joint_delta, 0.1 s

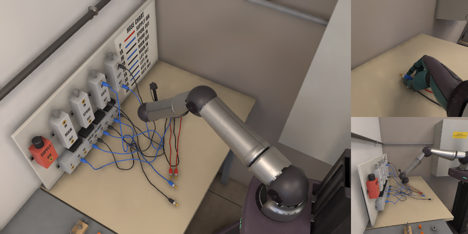R joints 33 81 10 55 107 -70 10, 520 -459 25, 21 -65 -73, -95 -31 0, 3, tips 16 34 125, 16 59 126, 6 44 69, -9 41 62, -21 40 56. Torso joints 789. Base. Camera 245 507 1280, 16 -57 -80, -96 -27 0

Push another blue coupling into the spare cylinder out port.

R503430498604487518529497t499514495i502487495m500500498r499500498l500500499 B500500500
